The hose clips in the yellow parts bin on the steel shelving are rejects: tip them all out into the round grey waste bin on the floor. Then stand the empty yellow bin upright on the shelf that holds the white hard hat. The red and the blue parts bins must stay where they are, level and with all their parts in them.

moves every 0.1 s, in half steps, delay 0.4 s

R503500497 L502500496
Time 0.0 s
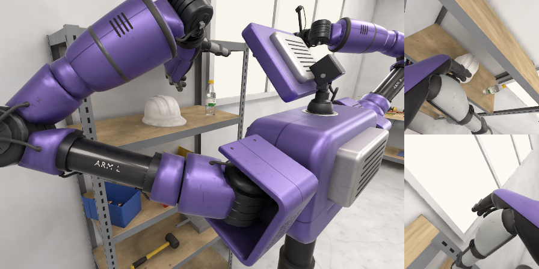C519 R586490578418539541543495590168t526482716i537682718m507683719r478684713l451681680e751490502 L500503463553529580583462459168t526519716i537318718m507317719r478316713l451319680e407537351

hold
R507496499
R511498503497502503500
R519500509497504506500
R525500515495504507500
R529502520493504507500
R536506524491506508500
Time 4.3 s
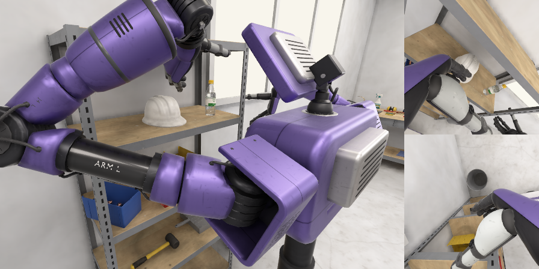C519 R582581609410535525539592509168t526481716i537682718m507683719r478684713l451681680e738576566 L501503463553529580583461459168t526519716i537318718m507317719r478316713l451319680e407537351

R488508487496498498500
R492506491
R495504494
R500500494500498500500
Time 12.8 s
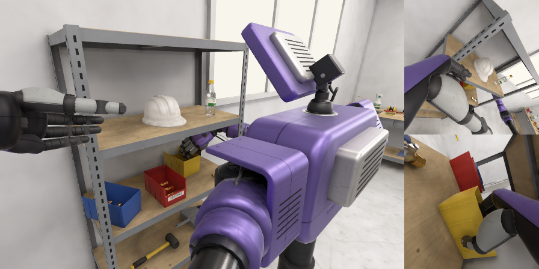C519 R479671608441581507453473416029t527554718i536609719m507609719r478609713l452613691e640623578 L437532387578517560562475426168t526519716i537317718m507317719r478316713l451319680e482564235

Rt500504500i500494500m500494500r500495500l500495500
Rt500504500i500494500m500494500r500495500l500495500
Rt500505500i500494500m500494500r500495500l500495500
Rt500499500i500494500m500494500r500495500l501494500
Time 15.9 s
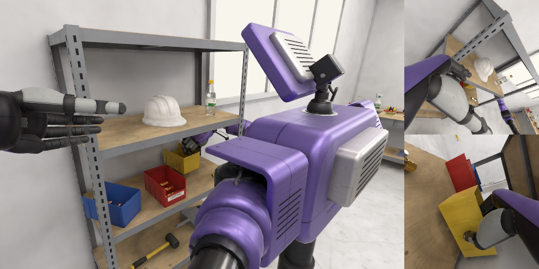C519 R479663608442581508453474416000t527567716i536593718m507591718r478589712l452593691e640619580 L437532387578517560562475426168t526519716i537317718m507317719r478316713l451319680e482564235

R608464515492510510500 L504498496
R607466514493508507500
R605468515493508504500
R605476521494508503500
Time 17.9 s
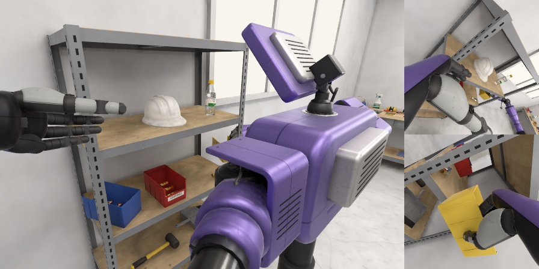C519 R571665644448579532420469448000t527567717i537592719m507591718r478590712l453593691e727609566 L437532387578517560562475426168t526519716i537317718m507317719r478316713l451319680e482564236

hold
hold
hold
hold
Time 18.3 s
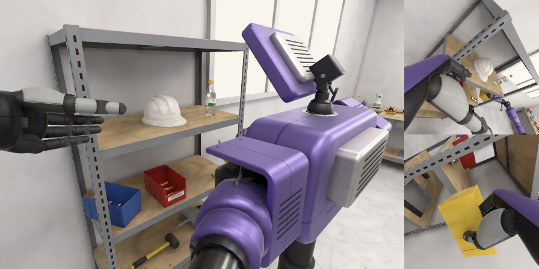C519 R581673650452580536417471453000t527567717i537592719m507591718r478590712l453594691e733607563 L437532387578517560562475426168t526519716i537317718m507317719r478316713l451319680e482564236

R506496497
hold
hold
hold
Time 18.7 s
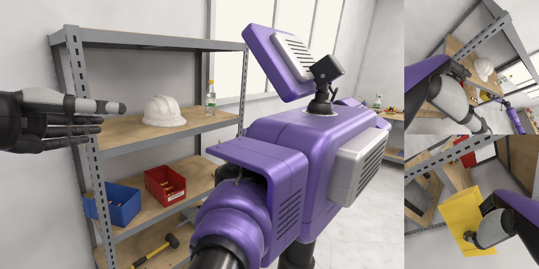C519 R581672650453581536416473453000t527567717i537592719m507591718r478590712l453594691e732607564 L437532387578517560562475426168t526519716i537317718m507317719r478316713l451319680e482564235

hold
R503498497e473532509 L502502496
R503506497e473538509 L502510496e462508515
R503516497e474540510 L502518496e461520516
R504522499e475546511 L503526497e461528516
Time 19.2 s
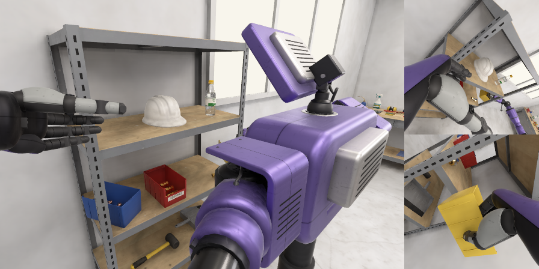C519 R581673650453581536416473453000t527567717i537592719m507591718r478590712l453594691e733607564 L437532387578517560562475426168t526519716i537317718m507317719r478316713l451319680e482564235

R504530499e475554511 L503532497e461532516
R503538497e475560511 L503538497e462538518
R503542497e474566510 L502544496e464542517
R503548497e475568509 L500552497e468542515
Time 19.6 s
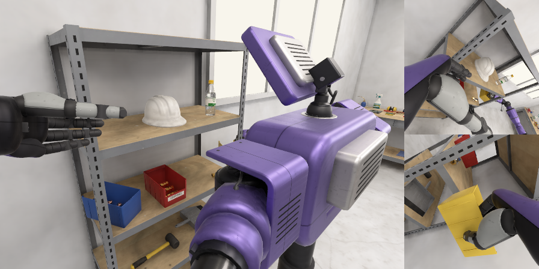C519 R581676650454581536416473453000t527567717i537592719m507591718r478590712l453594691e732609564 L437535387578517560562475426168t526519716i537317718m507317719r478316713l451319680e482567236

R502548496e474568510 L502552496e468540515
R503546497e475566509 L502548496e468540515
R503536497e477560510 L502538496e465534515
R504534496e477560510 L502536496e464530517
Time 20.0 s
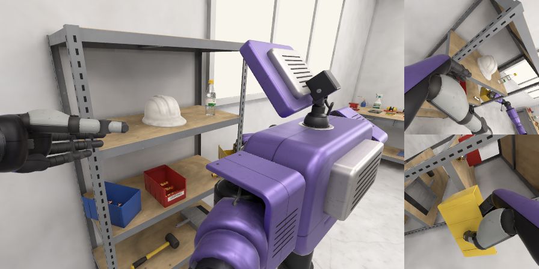C519 R582685650453581536416473453000t527567717i537592719m507591718r478590712l453594691e733617564 L437545387578517560562475426168t526519716i537317718m507317719r478316713l451319680e481577236

R503536497e477562510 L502540496e465532515
R503540497e477562510 L500542497e467534517
R504536499e477562510 L501540499e467534517
R504532499e477560510 L503536497e465532515
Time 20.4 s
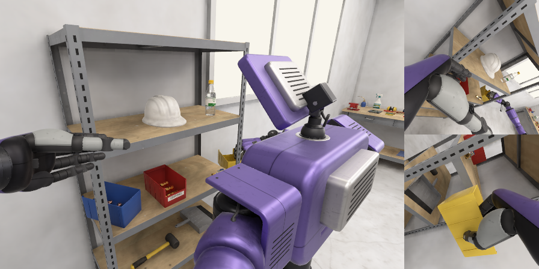C519 R581696650453581536416473453000t527567717i537592719m507591718r478590712l453594691e732626564 L437555387578516560562475426168t526519716i537317718m507317719r478316713l451319680e481588236

R504532499e477558510 L502536496e468530515
R503534497t500519493i499487495l499498499e477558510 L502538496e468530515
R501536499e477558510 L500538497e468530515
R501530499e478556512 L500534497e467528517
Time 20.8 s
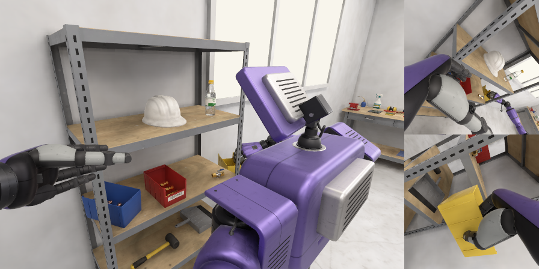C519 R582705650453581536416473453000t527567717i537592719m507591718r478590712l453594691e733635565 L437565387578517560562475426168t526519716i537317718m507317719r478316713l451319680e481597237

R503534497e480560510 L502536496e468532515
R504538496e480562510 L503542497e468536515
R503540497e480564510 L503540497e470536514
R501538499e480564510 L502540496e468536515
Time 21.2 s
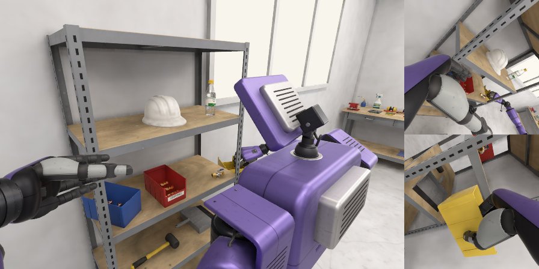C519 R581714650453581536416473453000t527567717i537592719m507591718r478590712l452593691e733643565 L436573387578517560562475426168t526519716i537317718m507317719r478316713l451319680e481606237

R503538497e480564510 L502542496e468536515
R503538497e480562510 L500542497e470534514
R503538497e480560510 L500540497e470532514
R503536497e480558510 L502536496e470532514
